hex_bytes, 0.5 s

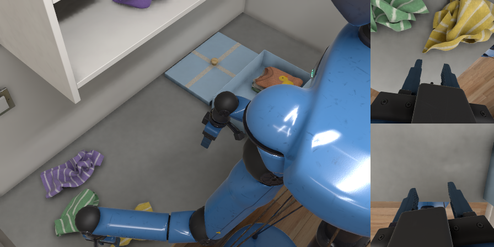R 104 1147 829, -16 98 14, 50 -4 86, 59. L -222 1232 481, 10 99 13, 98 -8 -17, 40. Base. Camera 1333, 1 79 61, 100 -1 0

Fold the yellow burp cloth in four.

8008008008008008005DF81C78695F7BB886B97941800800800
